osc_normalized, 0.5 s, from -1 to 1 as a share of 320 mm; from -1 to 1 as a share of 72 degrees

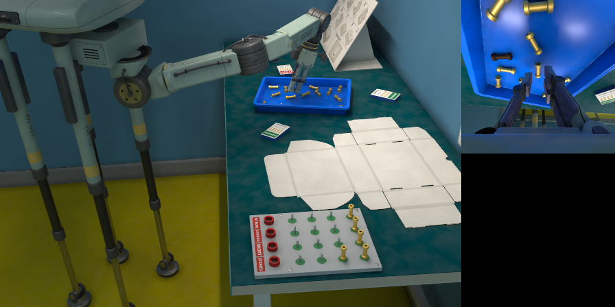R 586 437 53, -28 -19 -94, 56 -83 0, 22. Base. Camera 1121 -1182 839, -38 76 -53, 91 41 -7

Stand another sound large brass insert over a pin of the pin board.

[-0.001, 0.001, -0.068, 0.000, 0.000, 0.000, 0.87, 0.000, 0.000, 0.000]
